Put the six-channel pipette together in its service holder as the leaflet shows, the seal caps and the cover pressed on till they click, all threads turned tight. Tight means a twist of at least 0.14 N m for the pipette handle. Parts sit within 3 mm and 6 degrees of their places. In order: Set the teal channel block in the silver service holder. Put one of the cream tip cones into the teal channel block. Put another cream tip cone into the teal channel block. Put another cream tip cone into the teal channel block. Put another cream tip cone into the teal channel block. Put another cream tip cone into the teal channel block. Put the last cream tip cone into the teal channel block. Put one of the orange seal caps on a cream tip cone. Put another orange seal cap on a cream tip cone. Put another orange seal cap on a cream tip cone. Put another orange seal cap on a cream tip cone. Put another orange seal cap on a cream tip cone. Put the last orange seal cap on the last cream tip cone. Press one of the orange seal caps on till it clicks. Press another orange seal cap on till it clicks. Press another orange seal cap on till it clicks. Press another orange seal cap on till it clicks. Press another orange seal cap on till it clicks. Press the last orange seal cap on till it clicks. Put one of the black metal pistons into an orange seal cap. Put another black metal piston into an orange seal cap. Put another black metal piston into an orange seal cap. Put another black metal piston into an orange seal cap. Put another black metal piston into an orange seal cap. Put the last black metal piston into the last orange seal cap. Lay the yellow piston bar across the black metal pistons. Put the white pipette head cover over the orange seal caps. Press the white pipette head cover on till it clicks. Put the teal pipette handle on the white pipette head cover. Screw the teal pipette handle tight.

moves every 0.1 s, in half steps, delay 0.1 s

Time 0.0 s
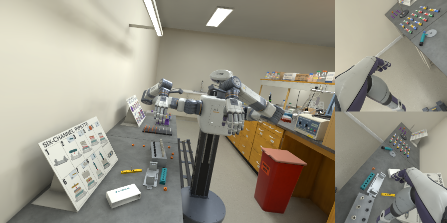C513 R500572496500600500495500400096t515488623i521606624m504606625r487607622l472604602e466556589 L574558441500600500505500600096t515512623i521394624m504394625r487393622l472396602e650543482

hold
R500496500 L500496500
R500488500e500488500 L500488500e500488500
R500474500e500474500 L500474500e500474500
R500462500e500460502 L500462500e500462500
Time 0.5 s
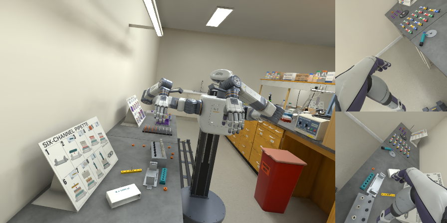C513 R499570496500600500495500400096t515488623i521606624m504606625r487607622l472604602e466556588 L574556440500600500505500600096t515512623i521394624m504394625r487393622l472396602e650543482

R500452500e500458496 L500452500e498454500
R500442500e497454492 L500442500e498448502
R500446500e500454496 L500446500e498450502
R500460500e500460500 L500460500e500460500
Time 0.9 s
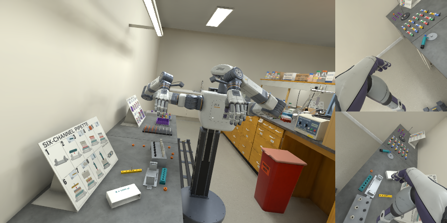C513 R500560496500600500495500400096t515488623i521606624m504606625r487607622l472604602e466547587 L574546440500600500505500600096t515512623i521394624m504394625r487393622l472396602e650533482

R500464500e500462502 L500464500e502462500
R500462500e500460502 L500462500e502460500
R500462500e500460502 L500462500e502462500
R500460500e500460500 L500460500e500462500
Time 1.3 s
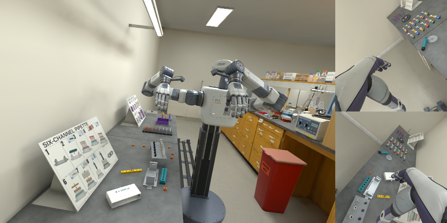C513 R499552496500600500495500400096t515488623i521606624m504606625r487607622l472604602e466539587 L574538440500600500505500600096t515512623i521394624m504394625r487393622l472396602e650525482

R500460500e500460500 L500460500e500460500
R500462500e500460502 L500460500e500460500
R500462500e500460500 L500462500e500462500
R500458500e500460500 L500460500e500460500
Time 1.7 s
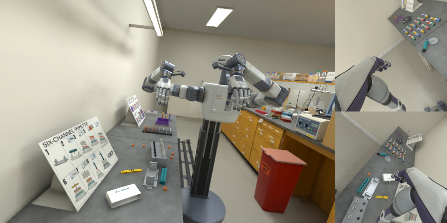C513 R500544496500600500495500400096t515488623i521606624m504606625r487607622l472604602e466531588 L574530440500600500505500600096t515512623i521394624m504394625r487393622l472396602e650517482

R500460500e500462500 L500462500e500460500
R500462500e500462502 L500462500e500462500
R500466500e500464502 L500464500e500464500
R500464500e500464500 L500464500e500464500
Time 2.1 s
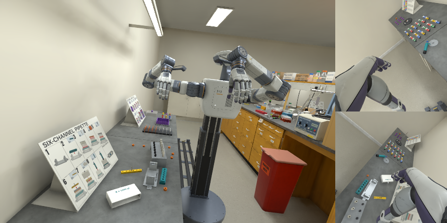C513 R500536496500600500495500400096t515488623i521606624m504606625r487607622l472604602e466523587 L574522440500600500505500600096t515512623i521394624m504394625r487393622l472396602e650509482

R500466500e500464500 L500466500e502466498
R500472500e501458508 L500472500e504468498
R500486500e503470508 L500486500
hold
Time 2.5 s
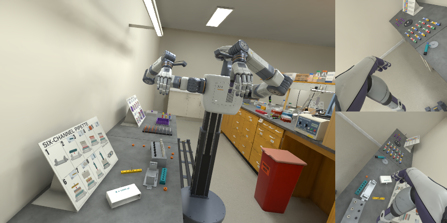C513 R499530496500600500495500400096t515488623i521606624m504606625r487607622l472604602e466515588 L574516440500600500505500600096t515512623i521394624m504394625r487393622l472396602e650502482

hold
hold
hold
hold
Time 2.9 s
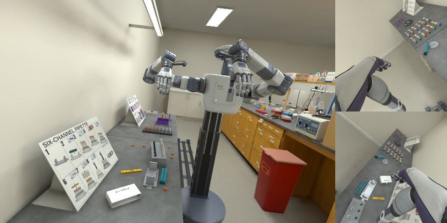C513 R499530496500600500495500400096t515488623i521606624m504606625r487607622l472604602e466514589 L574516440500600500505500600096t515512623i521394624m504394625r487393622l472396602e650501482

B500500499
B501500495
B503500489
B506500482
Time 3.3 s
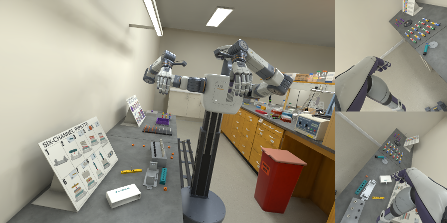C513 R499530497500600500494500400096t515488623i521606624m504606625r487607622l472604602e466514589 L573516441500600500506500600096t515512623i521394624m504394625r487393622l472396602e650501481

B508500475
B510501467
B512501460
B515501455
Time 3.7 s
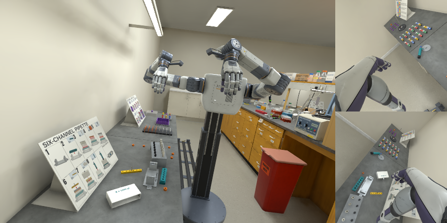C513 R492530502500600500486500401096t515488623i521606624m504606625r487607622l472604602e467514596 L561516440500600500514500599096t515512623i521394624m504394625r487393622l472396602e642501475

B517502449
B519503443
B521504437
L500500500 B523505434
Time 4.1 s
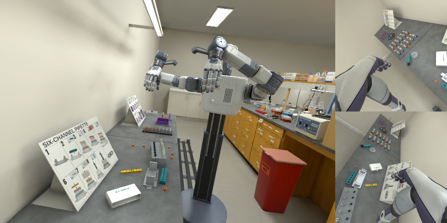C513 R480530514500600500470500405096t515488623i521606624m504606625r487607622l472604602e471514610 L539516441500600500530500596096t515512623i521394624m504394625r487393622l472396602e625501464

B525507429
B526510424
B527512422
B528513419
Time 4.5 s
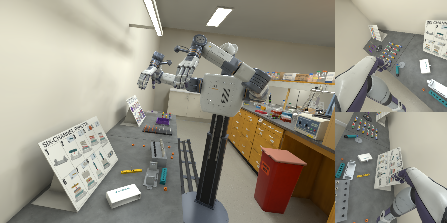C513 R470530531500600500450500413096t515488623i521606624m504606625r487607622l472604602e481514626 L512516448500600500549500587096t515512623i521394624m504394625r487393622l472396602e602501452

B529515417
B528518416
B527521414
B526522415
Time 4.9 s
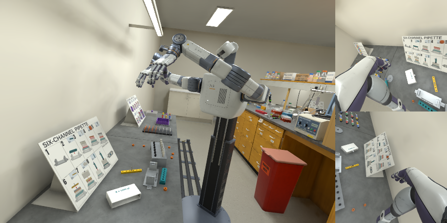C513 R466530551500600500430500428096t515488623i521606624m504606625r487607622l472604602e499514641 L486516460500600500570500572096t515512623i521394624m504394625r487393622l472396602e574501442

B525523416
B523524416
B520525418
B518526419
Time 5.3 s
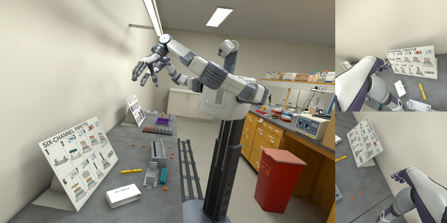C513 R471530571500600500415500448096t515488623i521606624m504606625r487607622l472604602e525514650 L467516478500600500585500552096t515512623i521394624m504394625r487393622l472396602e547501439

B516525422
B513524425
B511523429
B509522433
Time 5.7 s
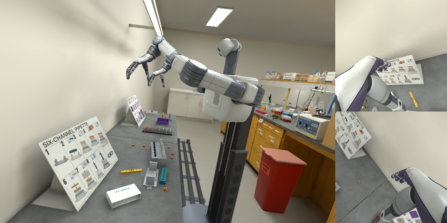C513 R483530589500600500405500469096t515488623i521606624m504606625r487607622l472604602e554514653 L458516499500600500595500531096t515512623i521394624m504394625r487393622l472396602e526501442

B507520439
B505518444
B504516450
B503514456
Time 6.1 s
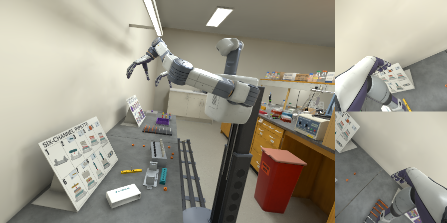C513 R496530600500600500401500486096t515488623i521606624m504606625r487607622l472604602e579514651 L456516516500600500599500514096t515512623i521394624m504394625r487393622l472396602e512501449

B502512462
B501509469
B500507476
B500505482
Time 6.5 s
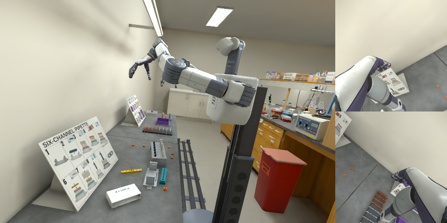C513 R507530607500600500400500498096t515488623i521606624m504606625r487607622l472604602e597514647 L457516528500600500600500503096t515512623i521394624m504394625r487393622l472396602e504501456

B501503489
hold
hold
hold
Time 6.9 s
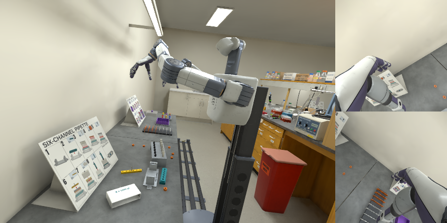C513 R509530608500600500400500500096t515488623i521606624m504606625r487607622l472604602e600514646 L458516530500600500600500501096t515512623i521394624m504394625r487393622l472396602e503501457

hold
L511518489t500498501i500502501m500502500r500502500l500502501e498502478
L518540476t500489501i500512501m500512500r500512500l500509505e496504456
L527564462500502500500m500512500r500512500l500508504e498502428
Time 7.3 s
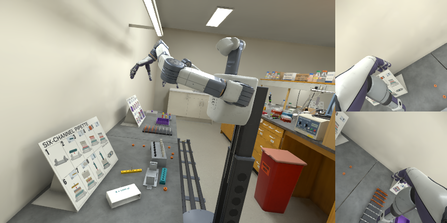C513 R509530608500600500400500500096t515488623i521606624m504606625r487607622l472604602e599514646 L459518529500600500600500501096t515510624i521396625m504395625r487395622l472397603e503501455

L534580451t500487500i500511500m500512500r500512500l501507503e501500418
L542588444500502500500t500488500i500511500m500512500r500512500l501511503e503514413
L544590444500502498500t500487500i500512500m500512500r500512500l500513502e502534426
L544590446500504498500t500486500i500511500m500512500r500512500l499510500e504546427
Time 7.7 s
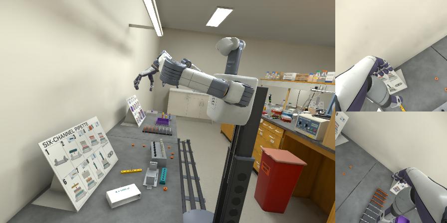C513 R509530608500600500400500500096t515488623i521606624m504606625r487607622l472604602e600514646 L467536518499600500600501499061t515491624i521416626m504415625r488415622l473416611e503505436

L542592446t500488500i500511500m500512500r500512500l499506499
L540592447t500495500i500503500m500501500r500506500
L542592446500502500500t501478496i500512498m500506499r500504500l500504500
L542590446t500496499i500504499m500502499r500502500
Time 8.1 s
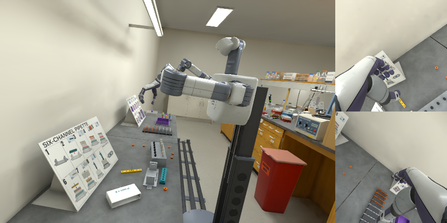C513 R509530608500600500400500500096t515488623i521606624m504606625r487607622l472604602e600514646 L475553508500600500600500498042t515480624i521424626m504423625r488425622l472422609e504513426

L542590446500502498500t502481494i500513497m500510498
L542590446500502498500t499509502i500497501m500501501e525544442
L542592446m500499501e530548443
L542592446500502500500e536560443
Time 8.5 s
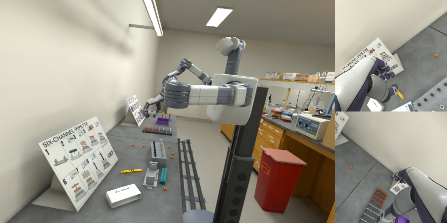C513 R509530608500600500400500500096t515488623i521606624m504606625r487607622l472604602e600514646 L483571498500600500600500496026t515471623i521431625m504429625r488427622l472425609e509523414

L542592446500504500500
L542592444
L542590444498502500500
L542590446500502500500e548538450
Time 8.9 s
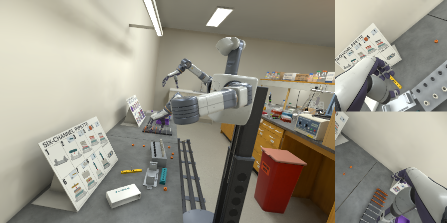C513 R509530608500600500400500500096t515488623i521606624m504606625r487607622l472604602e600514646 L492590487500600500600500494037t514479625i521428625m504427625r488427622l472425609e517535402

L542592446500502500500e550534452
L542590446500502500500
L542590444500502500500
L542590446500502500500
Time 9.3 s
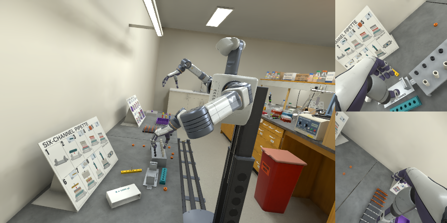C513 R509530608500600500400500500096t515488623i521606624m504606625r487607622l472604602e600514646 L501608476500600500600500493037t514479625i521428625m504427625r488427622l472425609e527543393

L542592446500502500500e554526468
L535588457e540522479
L524582468500502500500
L513560483
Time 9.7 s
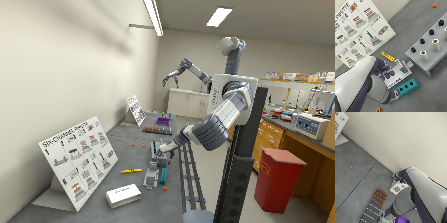C513 R509529608500600500400500500096t515488623i521606624m504606625r487607622l472604602e600514646 L508626466500600500600500491037t514479625i521428625m504427625r488427622l472425609e538548386

L504534494
hold
hold
L500500502
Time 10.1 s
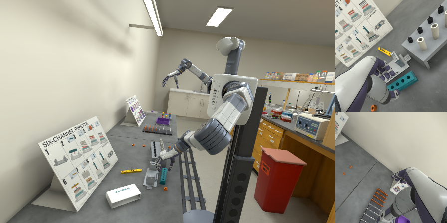C513 R509530608500600500400500500096t515488623i521606624m504606625r487607622l472604602e600514646 L509633465500600500600500491037t514479625i521428625m504427625r488427622l472425609e541551386

hold
hold
L498516500
L498532502
L500538502500498498500
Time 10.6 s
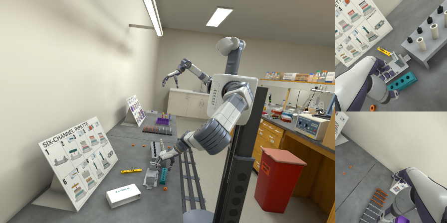C513 R509530608500600500400500500096t515488623i521606624m504606625r487607622l472604602e600514646 L509634465500600500600500491037t514479625i521428625m504427625r488427622l472425609e540552386

L500534502t501493500i500505500m500505500r500505500l500504500
L500524500
L500512500t500494500i500505500m500505500r500505500l500505500
L500504500t500499500i500505500m500505500r500505500l500505500
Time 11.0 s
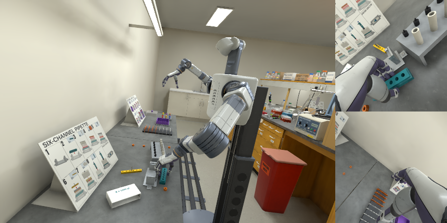C513 R509530608500600500400500500096t515488623i521606624m504606625r487607622l472604602e600514646 L509641465501600500600499492028t515474625i521431625m504431625r488430622l472428609e540556388

Lt500494498i500503499m500501499r500506500l500506500
Lt501482495i500507498m500503499r500502499
Lt503471490i499511496m500505498r500503499
Lt503470489i499514496m500506498r500504499
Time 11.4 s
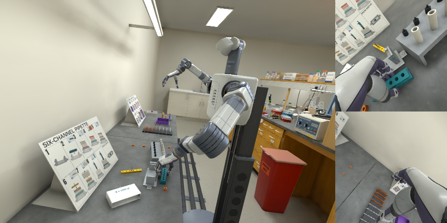C513 R509530608500600500400500500096t515488623i521606624m504606625r487607622l472604602e600514646 L509641465501600500600499492026t515474624i521433625m504433625r487434622l472434610e540556388

Lt502472490i500515496m500507498
Li500516495
L500494500e494492500
L500478500
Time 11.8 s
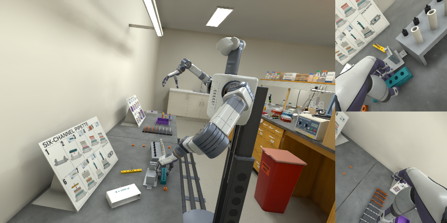C513 R509530608500600500400500500096t515488623i521606624m504606625r487607622l472604602e600514646 L509641465500600500600500492024t516472624i521432625m504433625r487434622l472435609e541556388

L498458500
L498442498
L494430498
L484422497e495460484
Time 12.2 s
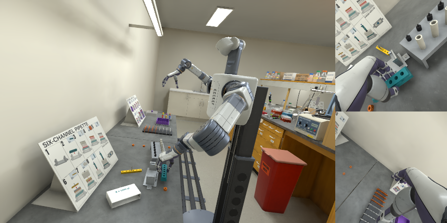C513 R509530608500600500400500500096t515488623i521606624m504606625r487607622l472604602e600514646 L509634465501600500600499492024t516472624i521432625m504433625r487434622l472435609e540552386

L461436493500498500500e487460493
L435462489500494500500t500473490m501507497r501505498e482466499
L425494486500492500500
L435520489
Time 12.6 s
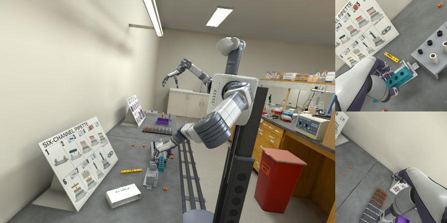C513 R509530608500600500400500500096t515488623i521606624m504606625r487607622l472604602e599514646 L502622464500600500600500494024t516472624i521432625m504433625r487434622l472435609e538545384

L457530491
L482524497500498500500
L496514500
hold
